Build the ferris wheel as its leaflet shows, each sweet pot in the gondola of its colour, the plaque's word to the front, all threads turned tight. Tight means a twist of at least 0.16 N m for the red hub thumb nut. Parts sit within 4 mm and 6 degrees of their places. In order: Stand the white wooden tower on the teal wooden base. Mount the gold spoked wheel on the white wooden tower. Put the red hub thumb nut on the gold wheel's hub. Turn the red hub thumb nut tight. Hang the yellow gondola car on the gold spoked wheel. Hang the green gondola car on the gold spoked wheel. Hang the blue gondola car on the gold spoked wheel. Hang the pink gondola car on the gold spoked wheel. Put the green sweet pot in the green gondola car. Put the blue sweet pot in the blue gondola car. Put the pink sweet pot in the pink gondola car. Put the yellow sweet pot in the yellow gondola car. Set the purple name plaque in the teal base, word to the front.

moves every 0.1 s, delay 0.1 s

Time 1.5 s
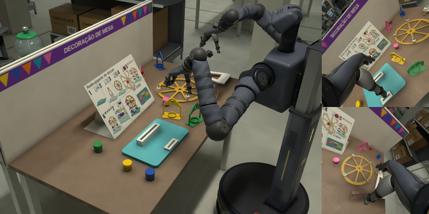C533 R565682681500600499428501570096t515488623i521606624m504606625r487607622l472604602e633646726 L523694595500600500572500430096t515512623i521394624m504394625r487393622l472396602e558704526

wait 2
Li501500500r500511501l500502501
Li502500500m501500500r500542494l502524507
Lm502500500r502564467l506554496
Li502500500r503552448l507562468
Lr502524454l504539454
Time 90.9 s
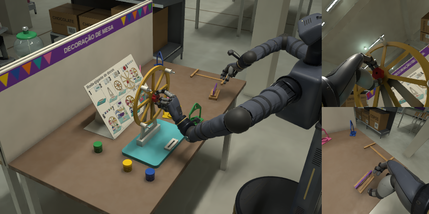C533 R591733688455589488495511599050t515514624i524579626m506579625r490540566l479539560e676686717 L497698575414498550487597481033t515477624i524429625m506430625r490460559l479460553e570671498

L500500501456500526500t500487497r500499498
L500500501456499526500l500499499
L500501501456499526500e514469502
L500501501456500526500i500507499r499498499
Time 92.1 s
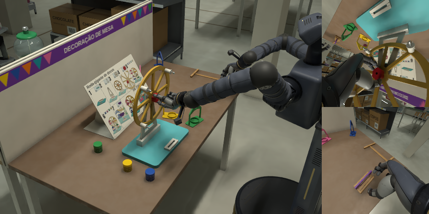C533 R591733688455589488495511599050t515514624i524579626m506579625r490540566l479539560e676686717 L497698575414497551474417451033t515478624i524430625m506431625r490457556l478458551e588632506

L500501500456499525500e493507499
L499501500456498526500e485504507
L499500500460498525500
L499500501475499516500e485499513
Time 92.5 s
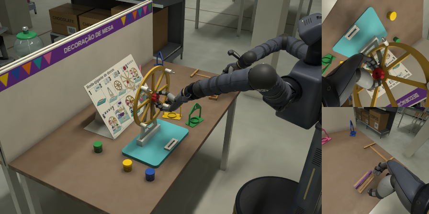C533 R591733688455589488495511599050t515514624i524579626m506579625r490540566l479539560e676686717 L497698575414498551511402515032t515478624i524430625m506431625r490457556l478458551e586634506

hold
Lt500483496i498508498
Lt500486497i499507499m501505499
Lt500488498i499506499
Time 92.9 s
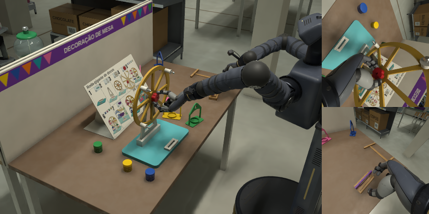C533 R591733688455589488495511599050t515514624i524579626m506579625r490540566l479539560e676686717 L497698575414498551524410536032t515477624i524430625m506430625r490457556l478458551e582633509

L500500500t500494499i500503499m500502499
Lt501500500i500500499m499500500
L500500499t500501500i500498500m499498500
Lt500502500i500497500m500497500
Lt500503500i500496501m500496500
Lt500507500i500493500m500493500r500501502l500501501
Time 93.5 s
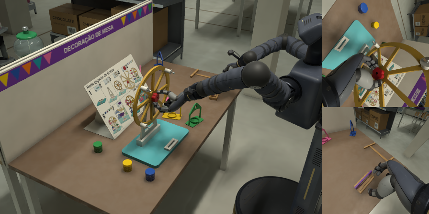C533 R591733688455589488495511599050t515514624i524579626m506579625r490540566l479539560e676686717 L497698575414498551524410536037t515480624i524428625m506428625r490457556l478458551e582633509

Lt500506500m500494500r500502506l500500503
Lt500504500r500501504l500501504
L501500500t500501500r501503505l501502506
Lr501502504
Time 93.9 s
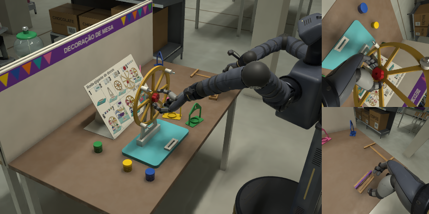C533 R591733688455589488495511599050t515514624i524579626m506579625r490540566l479539560e677686717 L497698575414498551524410536049t515486624i524421625m506422625r490459559l478459553e582633509

L501500500501500499500l501501502
L501500499504500497500m501500500r500500502l500500502
L501500499517500490500r500500502
L502501499533501480500e518502485
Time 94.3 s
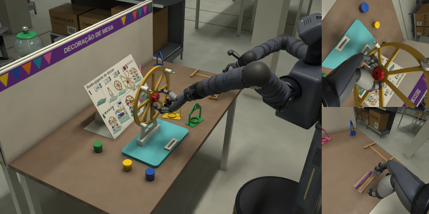C533 R591733688455589488495511599050t515514624i524579626m506579625r490540566l479539560e677686717 L497698575414498551522408533050t515486624i524421625m506421625r491461564l479461558e583633508

L502500499542501474500r499499502
L502499499544501473500
L501498500545501474500e503488508
L500499500545501474500e494496507
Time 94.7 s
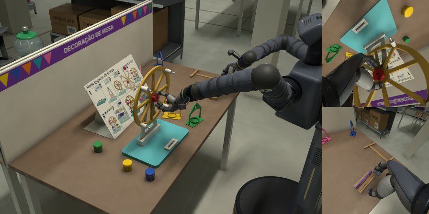C533 R591733687455589488495511599050t515514624i524579626m506579625r490540566l479539560e677686717 L498699575414498551489403478050t515486624i524421625m507421625r490460566l478461559e590632505

L499500499545502473500e488510499
L500501499545502473500
L500501499544502473500
L500500500544501474500
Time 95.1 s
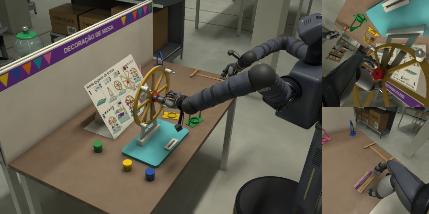C533 R591733688455589488495511599050t515514624i524579626m506579625r490540566l479539560e677686717 L498698575414498551460441430050t515486624i524421625m507421625r490460566l478461559e586635505

L500500501545501474500
L501501501545501474500
L500501501545501473500
L500501501545501473500
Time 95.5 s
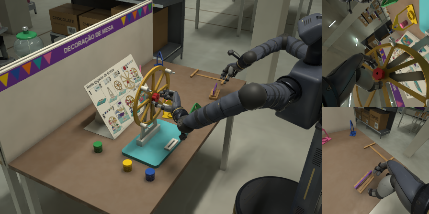C533 R591733688455589488495511599050t515514624i524579626m506579625r490540566l479539560e677686717 L498698574414498551450524417050t515486624i524421625m507421625r490460566l478461559e579651499

L500501501545501474500
L501500501545501474500
L501500501544501473500
L500500501544500473500
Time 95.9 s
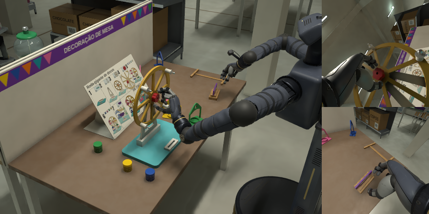C533 R591733688455589488495511599050t515514624i524579626m506579625r490540566l479539560e677686717 L498698574414498551468580449050t515486624i524421625m507421625r490460566l478461559e573666497

L500500501545500474500
L501501501544501474500
L501501501537501478500
L501500501527500484500
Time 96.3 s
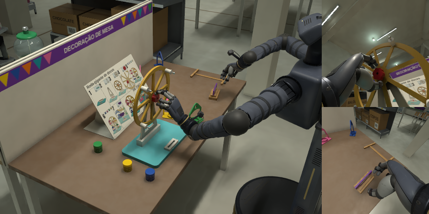C533 R591733688455589488495511599050t515514624i524579626m506579625r490540566l479539560e677686717 L498698574414498551510597521050t515486624i524421625m507421625r490460566l478461559e569676499

L500500501516500490500
L500499501508500494500
L500499500504500497500
hold
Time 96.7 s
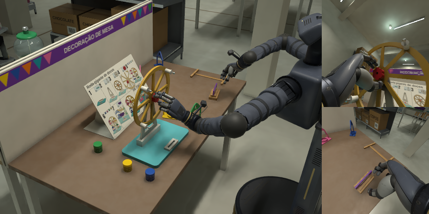C533 R591733688455589488495511599050t515514624i524579626m506579625r490540566l479539560e676686717 L498698575414498551526584547050t515486624i524421625m507421625r490460566l478461559e567679500

hold
L499500501503500498500t500498500i500502500m500502500
L498500502506501497500t500490500i500510500m500510500
L498499502506501497500t500488500i500512500m500512500
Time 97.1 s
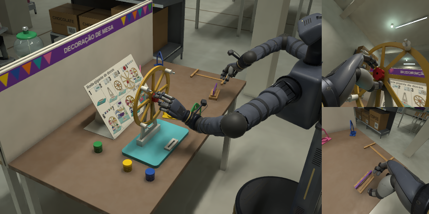C533 R591733688455589488495511599050t515514624i524579626m506579625r490540566l479539560e676686717 L498698575414498551528582550050t515486624i524421625m507421625r490460566l478461559e567679500

L498499502504500498500t500498500i499501500m500501500
Lt501492498i499502499m499503498r500500498l501500499
Lt502484496i499505498m499506497r500500497l501500497
L500500500499500501500t502479495i499510498m499511497
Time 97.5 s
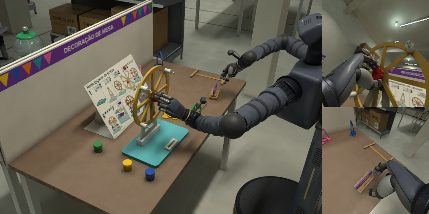C533 R591733688455589488495511599050t515514624i524579626m506579625r490540566l479539560e676686717 L497698575414497551530578555037t514479624i524427625m506427625r490460566l478461559e567680500

L500500499495500503500r500500497
L500500499480499512500t501485497i499507499m500508498r500500497l501499498
L500500499464499521500t500488497i500506499m500506498l501499498
L500500500457499526500t500486497r500500497l500500498
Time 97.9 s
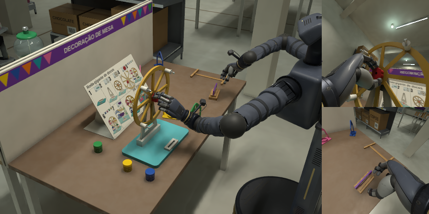C533 R591733688455589488495511599050t515514624i524579626m506579625r490540566l479539560e677686717 L497698575414497551527583549033t516477624i523429625m506429625r490460563l479460556e567680500

L500499500456499527500t500484496i499507499m500507498l500500498
L500499500456499527500t500482496i499508499m500508498r500499497l500500498
L501499500456499527500t500481495i499508498m500509497r500499497l500499498e512479493
L501499500456499527500l500499498
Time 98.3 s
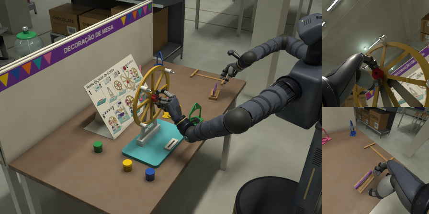C533 R591733688455589488495511599050t515514624i524579626m506579625r490540566l479539560e677686717 L497698575414498551486597481033t516477624i523429625m506429625r490460559l478460553e570672498

L500499499456499527500r500499498
L500499500456499527500
L501499500456499527500
L501499500456499526500t499484496i499507499m500507498r500499499l500499499
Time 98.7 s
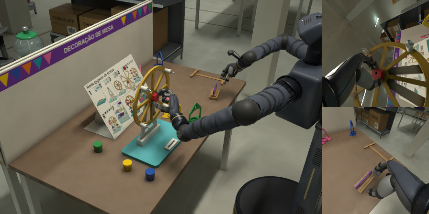C533 R591733688455589488495511599050t515514624i524579626m506579625r490540566l479539560e676686717 L497698575414497551456553428032t515477624i524430625m506429625r490459557l478459551e576661496

L500499500456499526500t499488497i499505499m500506498
L500499501456499526500r500498499
L501499501456499526500t499485497i499506499m500507498
L501500501456499526500t499486497
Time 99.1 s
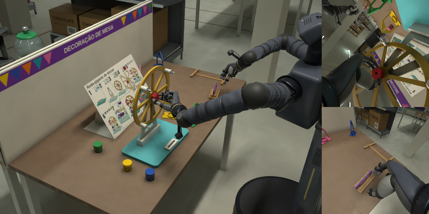C533 R591733688455589488495511599050t515514624i524579626m506579625r490540566l479539560e676686717 L497698575414497551451479416033t515477624i523429625m506429625r490458556l478458551e582645499

L501500500456499526500t499484496i499507499
L500500500456499526500t500482495m500508497
L500500500456498526500t500481495i499508498m500509497
L500501500456498526500e502498502
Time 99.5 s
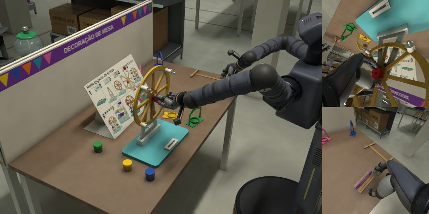C533 R591733688455589488495511599050t515514624i524579626m506579625r490540566l479539560e676686717 L497698575414497552474416452033t514477624i523430625m506429625r490457556l478458551e588633505

L500501500457498526500
L500501501457498526500e485506505
L500500501460498524500
L500500501475499515500
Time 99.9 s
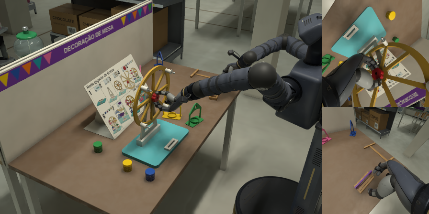C533 R591733688455589488495511599050t515514624i524579626m506579625r490540566l479539560e676686717 L497698575414497552512402515032t514477624i523430625m506430625r490457556l478458551e586633507

hold
L501501500499500501500t500484496i500506499m500507498
Lt499486497i500505499m500506499
Lt499487497i500504499m500505499
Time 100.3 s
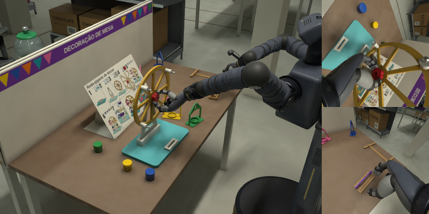C533 R591733688455589488495511599050t515514624i524579626m506579625r490540566l479539560e676686717 L497698576414498552525410537033t514477624i523430625m506430625r490457556l478458551e582634509

hold
Lt499486497i499505499m500506498
Lt500493499i500503500m500503499
L500501500t500501500i500501500m500501500
Lt500501500i500499500m500499500
Lt500502500i500497500m500497500
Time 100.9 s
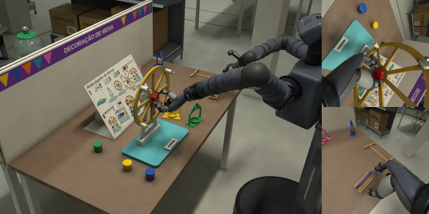C533 R591733688455589488495511599050t515514624i524579626m506579625r490540566l479539560e676686717 L497698575414497552525410536034t515479624i524430625m506429625r490457556l478458551e582634509

Lt500503500i500495500m500495500
Lt500506500i500493500m500493500r500501502l500501501
Lr500504503l501503503
Lr500501505l501502506
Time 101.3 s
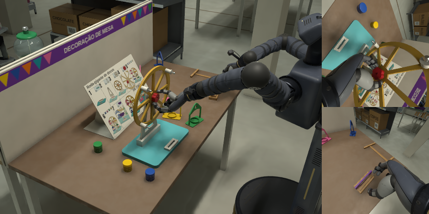C533 R591733688455589488495511599050t515514624i524579626m506579625r490540566l479539560e677686717 L497698576415497552525410536045t515484624i524423625m506423625r490458557l478458551e582634509

Lr500501504l501501504
Li500499500r499499505l500500502
L501500499501500499500r500501505l500500502
L501500499504500497500
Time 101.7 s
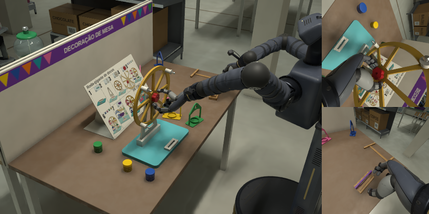C533 R591733688455589488495511599050t515514624i524579626m506579625r490540566l479539560e677686717 L497698576415497552525410536050t515486624i524421625m506421625r490459562l478460556e582634509

L501500499514500491500r500500502e509499493
L502500499530500482500r500500501l500500502
L502500499540501475500e519498488
L502500499544502473500
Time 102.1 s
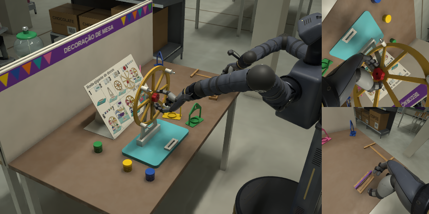C533 R591733688455589488495511599050t515514624i524579626m506579625r490540566l479539560e677686717 L498698575414498551506400506050t515486624i524421625m506421625r490460565l478460558e586634505

L501499500545502474500e506487508
L500499500545501474500e496495508
L499500499544502473500l501501501e489507501
L500501499544502473500
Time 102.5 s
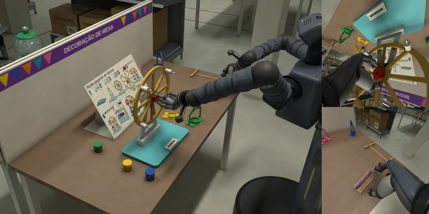C533 R591733688455589488495511599050t515514624i524579626m506579625r490540566l479539560e677686717 L498698575414497551469423444050t515486624i524421625m506421625r490460566l478460559e589631506

L500501500544502473500
L500500500545502473500
L500500501545502473500
L501501501545501473500
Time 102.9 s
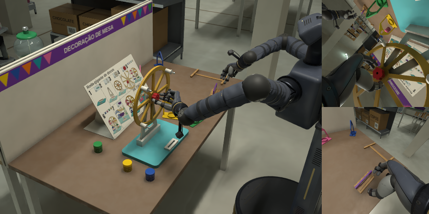C533 R591733688455589488495511599050t515514624i524579626m506579625r490540566l479539560e677686717 L498698575414498551449491415050t515486624i524421625m506421625r490460566l479461560e582642502

L501501501545501474500
L500501501544501474500
L500501501544501473500
L500500501545501473500
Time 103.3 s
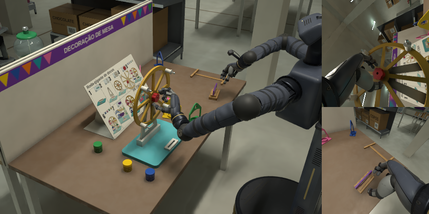C533 R591733688455589488495511599050t515514624i524579626m506579625r490540566l479539560e677686717 L498698575414498552459563434050t515486624i524421625m506421625r490460566l479461560e576658498

L500500501545501474500
L501500501544501474500
L501501501544501473500
L501500501544501473500
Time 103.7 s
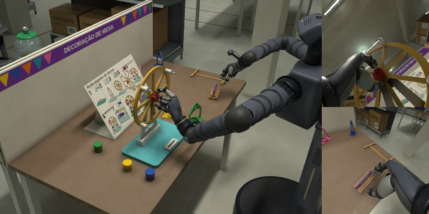C533 R591733688455589488495511599050t515514624i524579626m506579625r490540566l479539560e677686717 L498698575415498552493599492050t515486624i524421625m506421625r490460566l479461560e571671498

L500500501538500477500
L500500501529500482500
L501500501519500488500
L501499500510500494500
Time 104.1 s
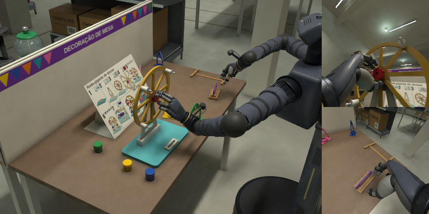C533 R591733688455589488495511599050t515514624i524579626m506579625r490540566l479539560e676686717 L498698575414498551523588542050t515486624i524421625m506421625r490460566l479461560e568678499

L500499500504500498500
hold
hold
L500500500500500500500
hold
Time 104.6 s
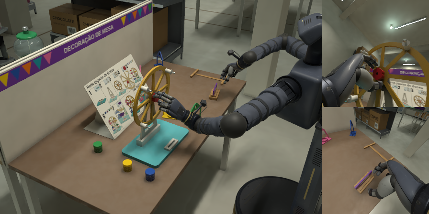C533 R591733688455589488495511599050t515514624i524579626m506579625r490540566l479539560e676686717 L498698575414497551526584548050t515486624i524421625m506421625r490460566l479461560e567679500

hold
L499500501500500499500t500491500i500508500m500508500
L498500502t500488500i500512500m500512500
L498499502t500492500i500508500m500508500
Lt501495499i499501500m500501499l500500499
Lt501488497i499503499m500503498r500500497l500500498
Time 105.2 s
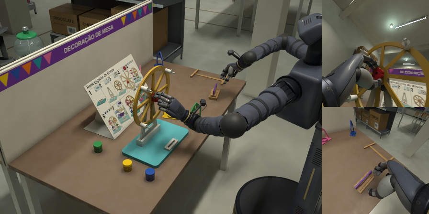C533 R591733688455589488495511599050t515514624i524579626m506579625r490540566l479539560e676686717 L497698575414498551527584548035t515479625i524429625m506429626r490460566l479461560e567679500

L500500500t502481495i499507498m500507497l501500497
L500500500498499501500i499508498r500500497
L500499500494499503500t501481495i499510498m500510497r500500497l501499497
L500499500480500512500t501482496r500500497
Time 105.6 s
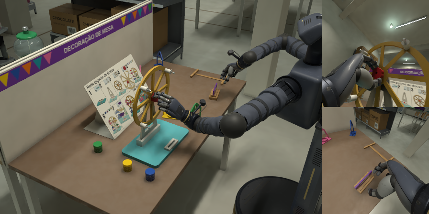C533 R591733688455589488495511599050t515514624i524579626m506579625r490540566l479539560e676686717 L497698575414498551526584547033t515477624i524429625m506429625r490460563l479461557e567680500

L500499500465500521500m500509498r500500497l500500498
L501499499457499526500i499509498r500500497l500500498
L501500500456499527500
L500500500456500527500t501481495r500499497l500499498
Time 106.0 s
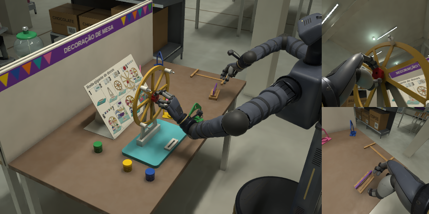C533 R591733688455589488495511599050t515514624i524579626m506579625r490540566l479539560e676686717 L497698575414499550501600505033t515477624i524430625m506430625r490460560l479461554e569675499

L500499500456500526500
L500500500456499526500
L500500500456499526500t500481495r499499499l500499499e513473498
L501500500456500526500
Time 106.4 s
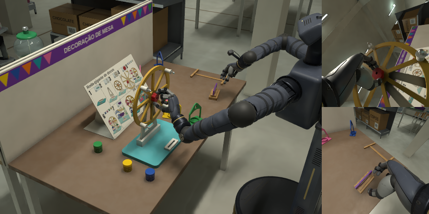C533 R591733688455589488495511599050t515514624i524579626m506579625r490540566l479539560e676686717 L497698575414498551469581450033t515477624i524430625m506429625r491459557l479460552e573664497

L501499500456500526500
L500500501456499526500r500498499l500499499
L500500501456499526500
L500500500456499525500
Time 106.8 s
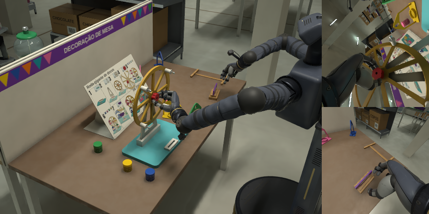C533 R591733688455589488495511599050t515514624i524579626m506579625r490540566l479539560e676686717 L497698575414498550450507414033t515477624i524430625m506429625r490458556l478459551e580650499

L501500501456499525500
L500500501456499526500
L500500500456499526500e513476513
L500500500456499525500
